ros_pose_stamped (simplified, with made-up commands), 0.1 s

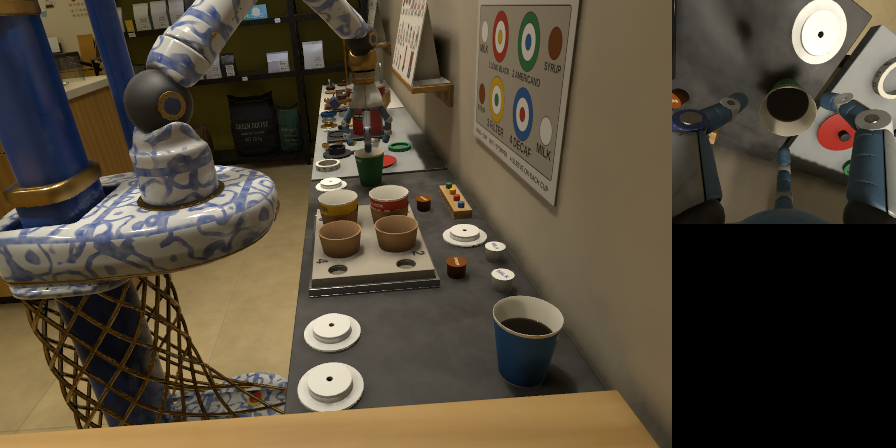R 437 375 122, 0 -1 -100, 6 100 -1, 91, tips 0 -53 147, 46 26 147, -47 27 147. Base. Camera 369 -808 453, -3 90 -43, 100 -1 -9
pose: {position: {x: 0.4366, y: 0.3749, z: 0.1222}, orientation: {x: -0.029, y: -1.000, z: 0.007, w: 0.002}}
gripper: {position: 0.0906}
thumb: {thumb_x: 0.0000, thumb_y: -0.0534, thumb_z: 0.1466}
index: {index_x: 0.0458, index_y: 0.0262, index_z: 0.1469}
middle: {middle_x: -0.0466, middle_y: 0.0269, middle_z: 0.1469}
base: {forward: 0.0000, left: 0.0000, turn_left: 0.000}

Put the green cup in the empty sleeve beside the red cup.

pose: {position: {x: 0.4390, y: 0.3811, z: 0.1169}, orientation: {x: -0.029, y: -1.000, z: 0.003, w: -0.001}}
gripper: {position: 0.0917}
thumb: {thumb_x: 0.0000, thumb_y: -0.0536, thumb_z: 0.1466}
index: {index_x: 0.0461, index_y: 0.0264, index_z: 0.1469}
middle: {middle_x: -0.0469, middle_y: 0.0270, middle_z: 0.1469}
base: {forward: 0.0000, left: 0.0001, turn_left: 0.000}
